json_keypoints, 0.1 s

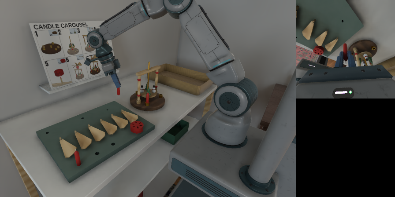R 555 87 165, -24 -24 -94, 70 -71 1, 12. Base. Camera -23 599 504, 53 -70 -48, -78 -62 4
{"arm": {"points": [583.8, 115.7, 278.3, 543.9, 98.4, 165.3, 566.5, 75.2, 165.5]}, "base": [0.0, 0.0, 0.000]}

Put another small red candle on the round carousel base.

{"arm": {"points": [605.4, 52.8, 271.3, 569.9, 30.7, 158.3, 584.1, 16.2, 158.5]}}
